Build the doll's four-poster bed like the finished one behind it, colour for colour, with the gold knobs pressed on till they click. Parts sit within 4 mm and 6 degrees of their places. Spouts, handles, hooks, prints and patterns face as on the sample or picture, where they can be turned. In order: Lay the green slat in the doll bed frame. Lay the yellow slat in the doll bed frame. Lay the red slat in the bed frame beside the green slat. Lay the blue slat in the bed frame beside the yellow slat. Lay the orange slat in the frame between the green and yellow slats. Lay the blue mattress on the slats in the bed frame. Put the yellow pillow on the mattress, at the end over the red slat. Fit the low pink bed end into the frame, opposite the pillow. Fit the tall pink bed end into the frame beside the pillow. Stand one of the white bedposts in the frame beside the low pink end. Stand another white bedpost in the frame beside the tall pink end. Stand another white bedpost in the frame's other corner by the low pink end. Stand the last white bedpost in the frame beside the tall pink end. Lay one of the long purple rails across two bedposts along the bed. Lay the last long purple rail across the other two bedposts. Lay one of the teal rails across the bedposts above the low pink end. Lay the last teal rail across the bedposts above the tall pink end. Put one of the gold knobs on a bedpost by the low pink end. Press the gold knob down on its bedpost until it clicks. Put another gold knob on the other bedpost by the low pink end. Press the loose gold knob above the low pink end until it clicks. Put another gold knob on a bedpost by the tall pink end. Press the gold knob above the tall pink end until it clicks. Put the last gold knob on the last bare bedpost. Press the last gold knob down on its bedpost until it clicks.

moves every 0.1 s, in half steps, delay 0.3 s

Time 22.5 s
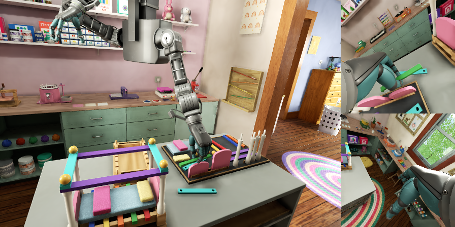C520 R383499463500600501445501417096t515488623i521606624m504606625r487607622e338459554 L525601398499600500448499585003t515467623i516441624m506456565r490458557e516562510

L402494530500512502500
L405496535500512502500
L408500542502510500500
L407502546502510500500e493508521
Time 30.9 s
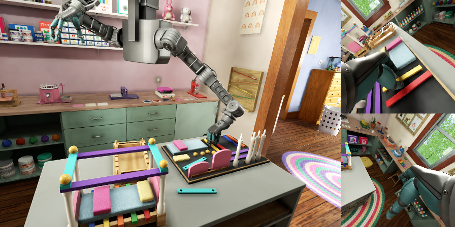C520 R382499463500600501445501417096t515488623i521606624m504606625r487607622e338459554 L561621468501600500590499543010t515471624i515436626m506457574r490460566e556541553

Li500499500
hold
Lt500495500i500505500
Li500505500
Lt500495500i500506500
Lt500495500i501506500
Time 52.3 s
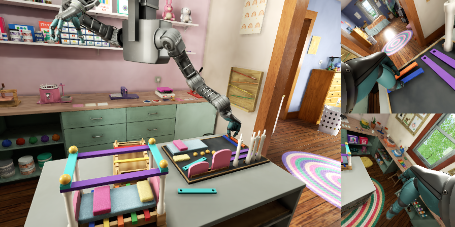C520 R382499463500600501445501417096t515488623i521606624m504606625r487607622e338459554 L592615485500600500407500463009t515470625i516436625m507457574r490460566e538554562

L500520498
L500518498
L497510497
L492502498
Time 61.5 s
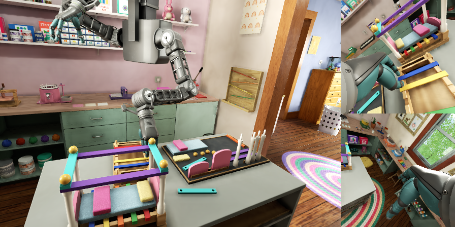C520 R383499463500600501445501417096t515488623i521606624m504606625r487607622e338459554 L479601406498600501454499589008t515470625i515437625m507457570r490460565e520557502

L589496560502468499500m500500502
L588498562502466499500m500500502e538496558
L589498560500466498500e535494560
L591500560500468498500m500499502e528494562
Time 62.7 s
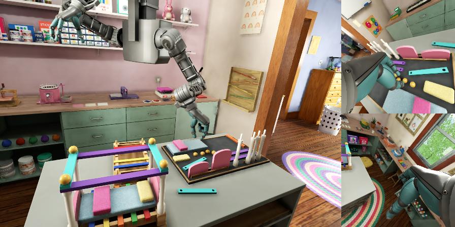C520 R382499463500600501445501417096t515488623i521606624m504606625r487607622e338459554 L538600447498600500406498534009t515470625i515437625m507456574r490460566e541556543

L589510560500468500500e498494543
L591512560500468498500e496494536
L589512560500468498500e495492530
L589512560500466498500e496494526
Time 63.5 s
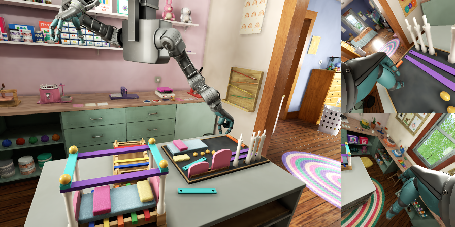C520 R382499463500600501445501417096t515488623i521606624m504606625r487607622e338459554 L577605474499600499401499485009t515470625i515437625m507456574r490460566e540552561

L558528540500478498500e500500498
L539532526500486498500
L520532513500494500500
L507526504500498500500
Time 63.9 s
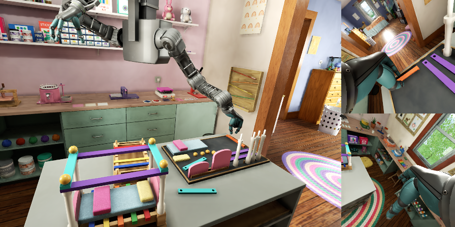C520 R382499463500600501445501417096t515488623i521606624m504606625r487607622e338459554 L595610486499600499407499463009t515470625i515437625m507456574r490460566e540552563

L500514500
L499506498
hold
hold
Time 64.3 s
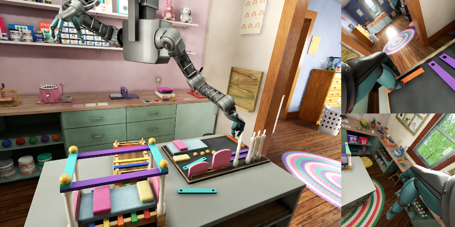C520 R382499463500600501445501417096t515488623i521606624m504606625r487607622e338459554 L599616489499600500409499459009t515470625i515437625m507456574r490460566e540552562

hold
L500506500
L500514500
L500518500
L500518500
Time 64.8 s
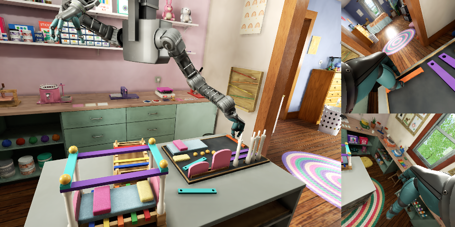C520 R382499463500600501445501417096t515488623i521606624m504606625r487607622e338459554 L599616489499600499409499459009t515470625i515437625m507456574r490460566e539553562

L500516500
L500514498
L497508497
L493502496
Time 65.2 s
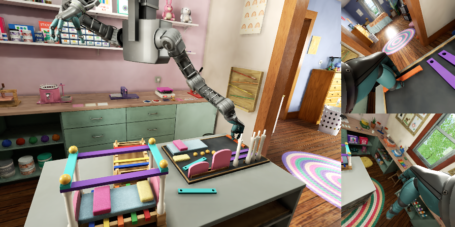C520 R382499463500600501445501417096t515488623i521606624m504606625r487607622e338459554 L599620489499600499409499459009t515470625i515437625m507456574r490460566e539553561

L496504499
L501506502
L504508501
L502508500
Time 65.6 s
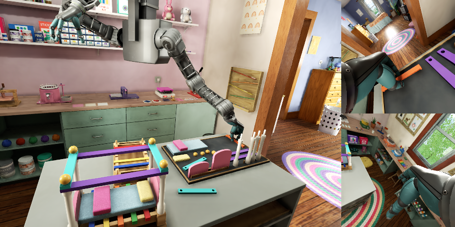C520 R382499463500600501445501417096t515488623i521606624m504606625r487607622e338459554 L598622488499600499409499459009t515470625i515437625m507456574r490460566e538554560

hold
L500502500
Lt500500499
hold
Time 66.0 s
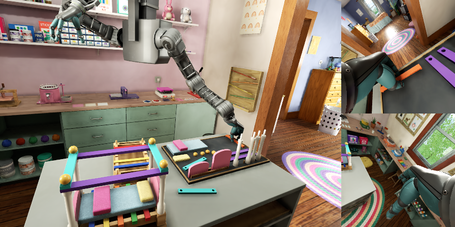C520 R382499463500600501445501417096t515488623i521606624m504606625r487607622e338459554 L598623488499600499409499459008t515470624i515437625m507456574r490460566e538554560

Lt499494500i500505500
Lt499496500
Lt500496500i501505500
Lt501497500i501507500
Lt501496499i501505498
Lt501492498i501508497m500500497r500500497
hold
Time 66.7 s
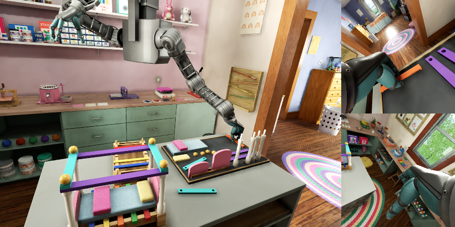C520 R383499463500600501445501417096t515488623i521606624m504606625r487607622e338459554 L599623489500600500409500459004t515467624i516440626m507456574r490460566e538554560

Lt500491498i501509498m500500497r500500497
Lm500500497r500500497
Lm500500497
Lm500500497r500500497
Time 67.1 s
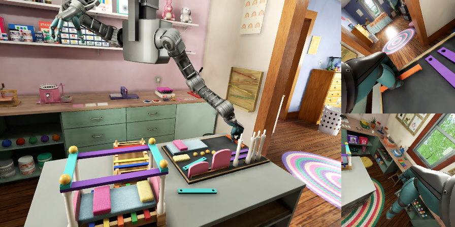C520 R383499463500600501445501417096t515488623i521606624m504606625r487607622e338459554 L599623488500600499409499459002t515466624i516441626m507456572r490460563e538554560

L498500501
L498486501m500500497r500499498
L498468500
L487460493500506500500e509490514
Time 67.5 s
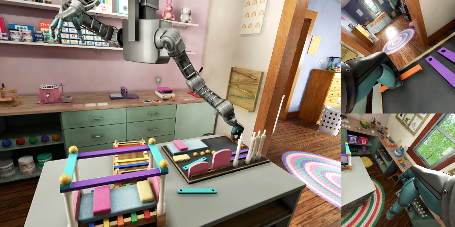C520 R383499463500600501445501417096t515488623i521606624m504606625r487607622e338459554 L599623488500600499409499459002t515466625i516441626m507456568r490460560e538554560

L469462482500512500500t501492497m500500498r499499499e507490516
L445466473500518500500e499496514
L427470462500524500500e495500511
L416476457500530500500e496500507
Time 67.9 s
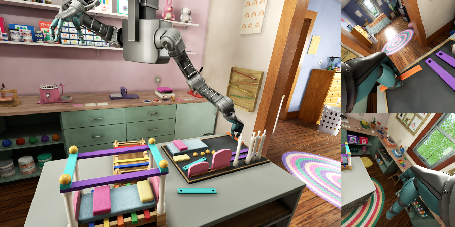C520 R383499463500600501445501417096t515488623i521606624m504606625r487607622e338459554 L596616487500600499408499462002t514466625i516441626m507456566r490459559e539553562

L410480454500532502500e498500501
L409482452500532502500e499502496
L407482449500532500500e501504488
L407482451500532500500e502504484
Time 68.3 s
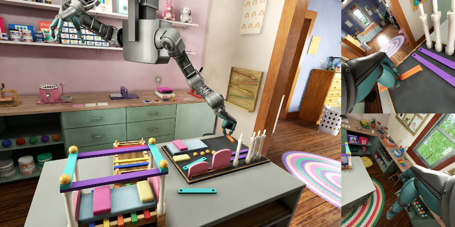C520 R382499463500600501445501417096t515488623i521606624m504606625r487607622e338459554 L580610479500600499402500481002t514466624i516441626m507456564r489458558e538553564

L409484452500532500500e503506478
L409484452500532500500e504506472
L409486452500532502500
L409486452500534502500
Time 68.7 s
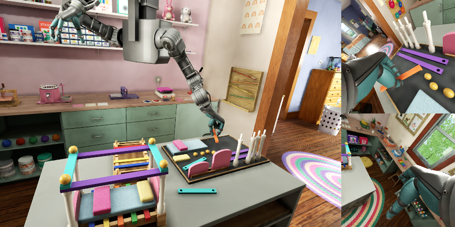C520 R382499463500600501445501417096t515488623i521606624m504606625r487607622e338459554 L560606468500600499400500505002t514466624i516441626m507456564r489458558e538553562

L407488451500534502500
L407488449500532500500e502508449
L407490449500532500500e503508445
L409492452500532500500e496508446
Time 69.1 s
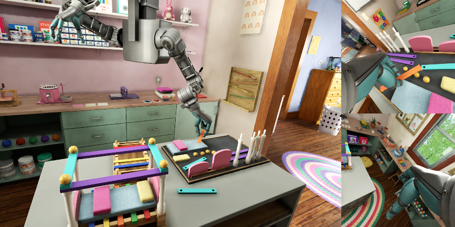C520 R382499463500600501445501417096t515488623i521606624m504606625r487607622e338459554 L540603457500600499405500530002t514466624i516441626m507456564r489458558e539555555

L408494454501534502500e489510444
L407496451501534502500e485510441
L407496449500532502500e482508438
L407496449500532500500
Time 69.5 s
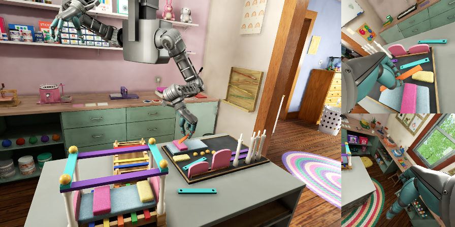C520 R382499463500600501445501417096t515488623i521606624m504606625r487607622e338459554 L519601446500600500415500552002t514466624i516441626m507456564r489458558e539557544

L407498449500534500500
L407500451500534502500
L409500452500532502500
L407500451500532502500
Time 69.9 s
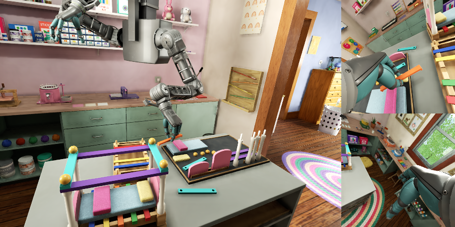C520 R382499463500600501445501417096t515488623i521606624m504606625r487607622e338459554 L499600435500600500430500572002t514466624i516441626m507456564r489458558e534559530

L407500451500532502500e462498442
L413506453500532500500e463496446
L422512457500530500500t502492498e462498454
L436520466500522502500
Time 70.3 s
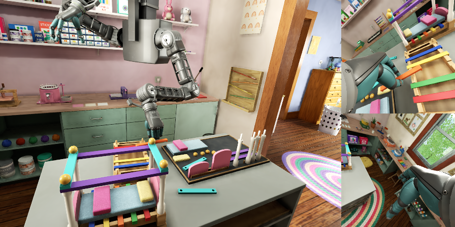C520 R382499463500600501445501417096t515488623i521606624m504606625r487607622e338459554 L478600424500600501450499587002t514466624i516441626m507456564r489458558e526561517

L456524477500516502500
L476526488
L493524496
L500514500
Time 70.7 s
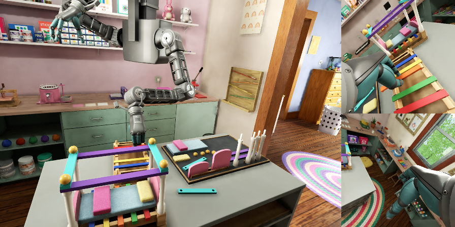C520 R382499463500600501445501417096t515488623i521606624m504606625r487607622e338459554 L462603415500600501468499595002t515466624i516441626m507456564r489458558e518560507

L502506500
hold
hold
hold
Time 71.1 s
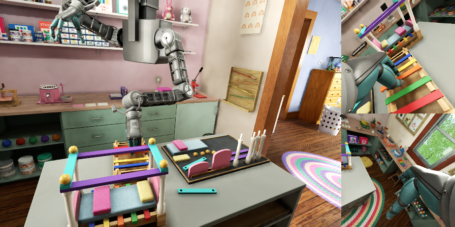C520 R382499463500600501445501417096t515488623i521606624m504606625r487607622e338459554 L461607415500600501470499595002t515466624i516441626m507456564r489458558e515560506

L500500500498502501500
L498504500493502503500
L498506500
L498508500496500501500
L499508498
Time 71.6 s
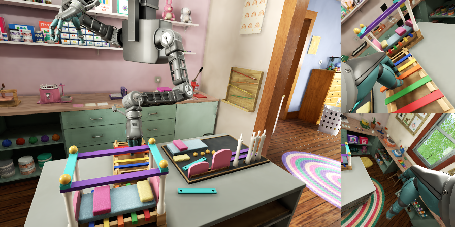C520 R382499463500600501445501417096t515488623i521606624m504606625r487607622e338459554 L460607415499600500471500596002t515466624i516441626m507456564r489458558e516561507

L500510500500500500500
L500508500
L500508500
L500506500
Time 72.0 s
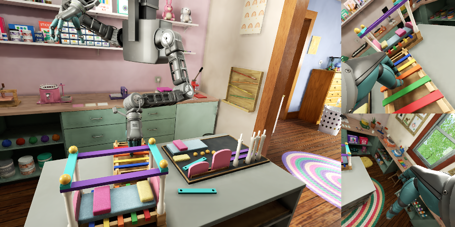C520 R382499463500600501445501417096t515488623i521606624m504606625r487607622e338459554 L460609414498600496471503596002t515466624i516441626m507456564r489458558e516561508

L500504502
hold
L500502500
hold
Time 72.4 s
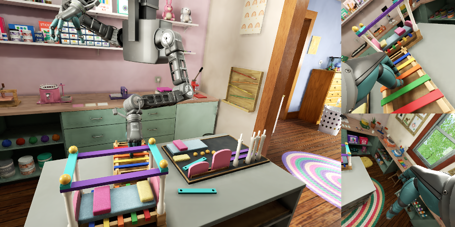C520 R382499463500600501445501417096t515488623i521606624m504606625r487607622e338459554 L460611414498600497471503596002t515466624i516441626m507456564r489458558e516561508

hold
L500498500t500494499i501507498
Lt500498499i500502499
Lt500501500i500499500
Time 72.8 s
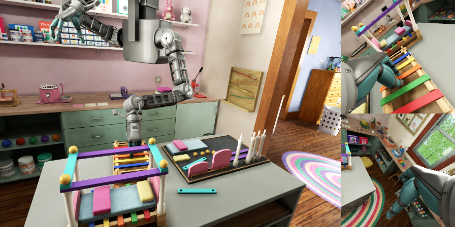C520 R382499463500600501445501417096t515488623i521606624m504606625r487607622e338459554 L460611414498600497471503596002t515466624i516441626m507456564r489458558e516561508

L500496500t500503500i499497500
L500482500t500505500i499495500
L501466502500502500500t500502500i500498500m500500502r500501502
L512458509500508500500t500507500i500493499r500501504
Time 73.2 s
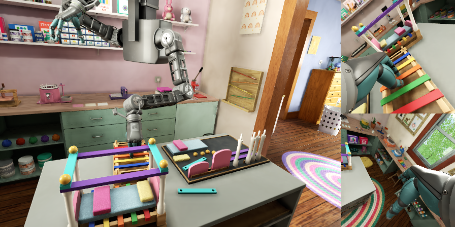C520 R382499463500600501445501417096t515488623i521606624m504606625r487607622e338459554 L460611414498600497471503596004t515467624i515440626m507456564r489458558e516561508

L526462519500518498500t500518500i500483499m500502504r500501505
L546470531500532498500t500519500i500480499m500502505r501501505e584472518
L560476543502542499500i500486500m499500506r501501504e610454528
L572482554502552499500m499499505e625436536
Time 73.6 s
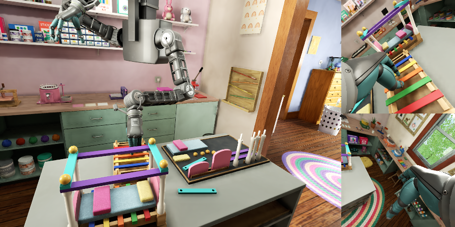C520 R382499463500600501445501417096t515488623i521606624m504606625r487607622e338459554 L461605415498600497473503596010t515471625i515436626m507456566r489459560e518560508

L578486560502558499500e632414543
L579492564502560499500e615410552
L579494564502560499500m500500501e587426568
L581502564502560500500r500500501e571426566
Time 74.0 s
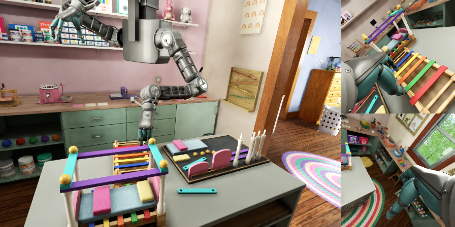C520 R382499463500600501445501417096t515488623i521606624m504606625r487607622e338459554 L473599424499600498503503600037t515489625i515417626m506457572r490460565e540551514

L582508562502560500500e563418554
L581510558502558499500e551416537
L575514559502556499500e540420524
L570520553502552499500e522452528
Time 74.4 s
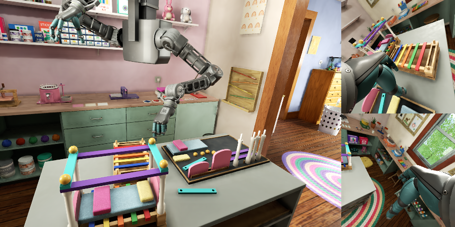C520 R382499463500600501445501417096t515488623i521606624m504606625r487607622e338459554 L491598438500600498547502588038t515490624i515417626m506457574r490460566e561533527

L565524548502548499500e503500542
L548530540502540500500e488532542
L532536528501528502500e481544530
L518534512500514500500e481538518
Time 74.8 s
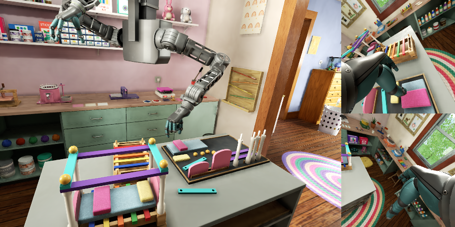C520 R383499463500600501445501417096t515488623i521606624m504606625r487607622e338459554 L508600450501600499579500562038t515490624i515417626m506457574r490460566e570518535

L505528505500506500500e486530509
L500518502e488522505
L500508500e490518508
Le490518508
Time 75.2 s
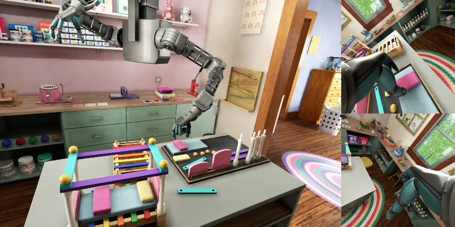C520 R382499463500600501445501417096t515488623i521606624m504606625r487607622e338459554 L516607456500600499590500544038t515490624i515417626m506457574r490460566e567526542

Le490516508
hold
hold
hold
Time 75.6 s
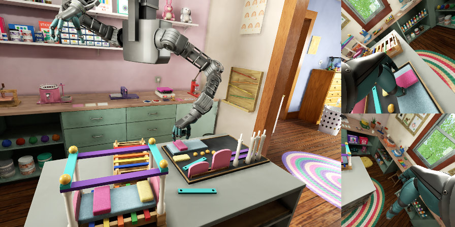C520 R382499463500600501445501417096t515488623i521606624m504606625r487607622e338459554 L516610456500600500590500543038t515490625i515417626m506457574r490460566e564530544

L500510498
L499520496
L499524498
L499524498
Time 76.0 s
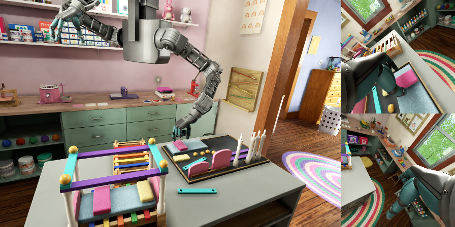C520 R382499463500600501445501417096t515488623i521606624m504606625r487607622e338459554 L516610456500600500590500543038t515490624i515417626m506457574r490460566e563531544

L500524500
L500522500
hold
L500504500
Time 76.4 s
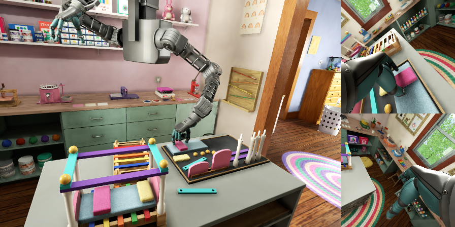C520 R382499463500600501445501417096t515488623i521606624m504606625r487607622e338459554 L515615456500600500590500543038t515490624i515417626m506457574r490460566e562533543

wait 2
Lt500495500i500505500
hold
Lt500501500i500500499
Lt500496500i500504500m500500499r500500499
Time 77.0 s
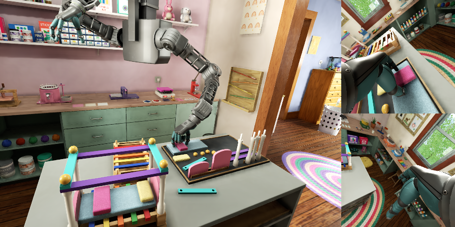C520 R382499463500600501445501417096t515488623i521606624m504606625r487607622e338459554 L515618456500600500590500543038t515490625i515417626m506457574r490460566e561535542

Li500505500m500499500r499500500
Lt500496500i500505500
Lt500496500i500505500m500500501
Lt500496500i500505500
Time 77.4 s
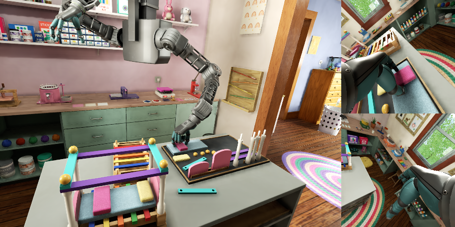C520 R382499463500600501445501417096t515488623i521606624m504606625r487607622e338459554 L515618456500600500590500543034t515487625i515420625m506457574r490460566e561535542

Lt500496500r501500500
Lt500499500i500501500
Lt500495499i500505499m500500499r500500499
Lt501491498i501509498m500500497r500500497
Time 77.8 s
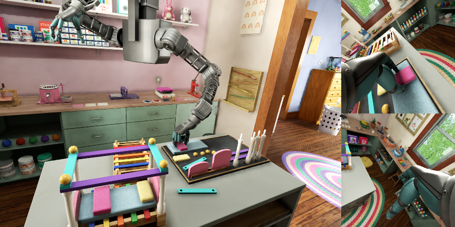C520 R382499463500600501445501417096t515488623i521606624m504606625r487607622e338459554 L515618456500600500590500543026t515482625i515426625m506456574r489460566e561535542

Lt500489498i501511498
Lm500500497r500500497
Lt500489498i501511498m500500497r500500497
Lm500500497r500500497
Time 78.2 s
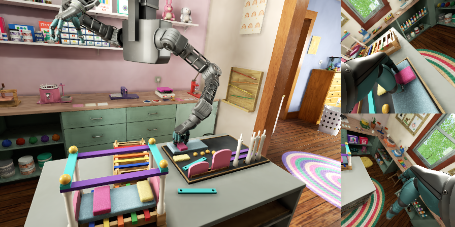C520 R382499463500600501445501417096t515488623i521606624m504606625r487607622e338459554 L515618456500600500590500543022t515480624i515429625m506457573r490460565e561535542

Lm500500497r500500497
hold
Lt501489498m500500497r500499497
L500490502
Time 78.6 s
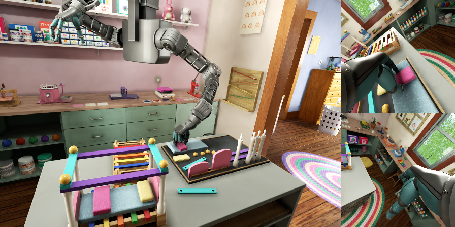C520 R382499463500600501445501417096t515488623i521606624m504606625r487607622e338459554 L515618456500600500590500543021t515479624i515430625m506457569r490460561e561535542

L500472502m500500497r500499498
L500450500
L499432498m500499498r500499499e504492519
L499428498e497502522
L497436495500498500500e496504516
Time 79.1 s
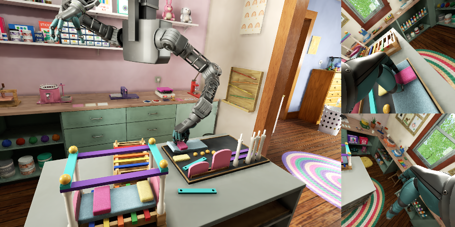C520 R382499463500600501445501417096t515488623i521606624m504606625r487607622e338459554 L515615456500600500590500543021t515479624i515430625m506456565r490459557e562533543

L499444479500492500500m500499499r500499499e488516505
L496450458500482500500e487522485
L490454436500474500500
L490458420500466498500
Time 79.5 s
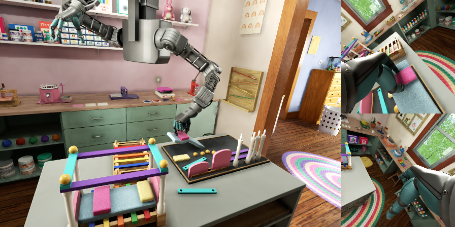C520 R382499463500600501445501417096t515488623i521606624m504606625r487607622e338459554 L515600455500600499590500543021t515479624i515430625m506456563r490458556e562532547

L490464413500462498500
L488466413500462500500
L485468416498462500500
L480470421498462500500
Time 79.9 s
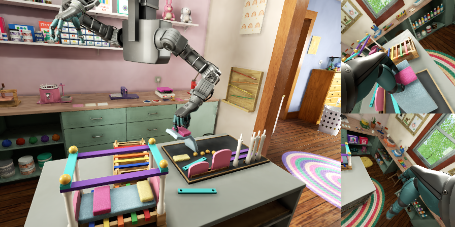C520 R382499463500600501445501417096t515488623i521606624m504606625r487607622e338459554 L514590443501600500580500560022t515479624i515430625m506455563r490457555e561536540

L473472430500462500500
L467474441500462500500
L460476452498462500500
L451480462498462500500
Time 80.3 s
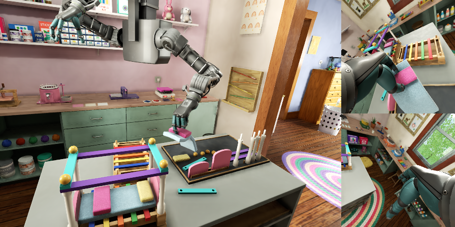C520 R382499463500600501445501417096t515488623i521606624m504606625r487607622e338459554 L510583425500600500560500580022t515479624i515430625m506455563r490457555e559536526

L443482472500462500500
L435482481500462500500
L428482491498462500500
L421486502498464501500
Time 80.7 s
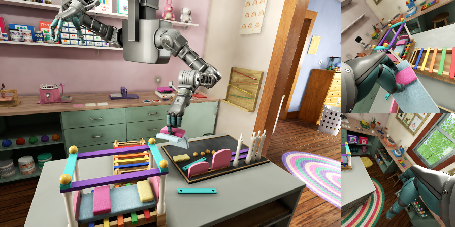C520 R382499463500600501445501417096t515488623i521606624m504606625r487607622e338459554 L502578413500600500535500594022t515479624i515430625m506455563r490457555e554538515

L416488509500464502500
L411490512500462500500
L415490511500464500500
L422494510500468500500
